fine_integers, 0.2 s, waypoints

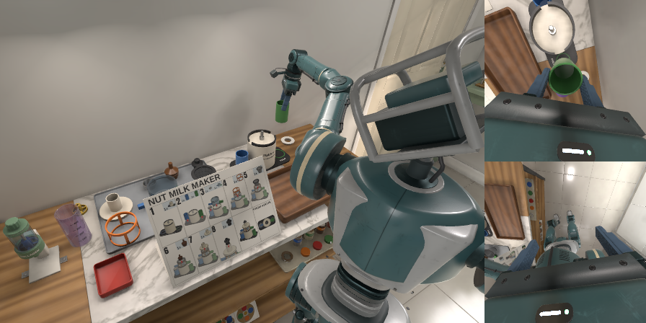R 333 -115 1419, 0 0 -100, 0 -100 0, 110. L 463 604 1143, -14 15 -98, 74 67 -1, 57. Base. Camera -530 -31 1734, 59 52 -62, 66 -75 0
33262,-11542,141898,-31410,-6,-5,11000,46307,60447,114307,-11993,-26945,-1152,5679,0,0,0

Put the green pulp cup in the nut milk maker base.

33260,-11553,141896,-31412,-5,2,11000,46718,60465,109407,-12111,-26895,-1164,5093,-13,-4,3
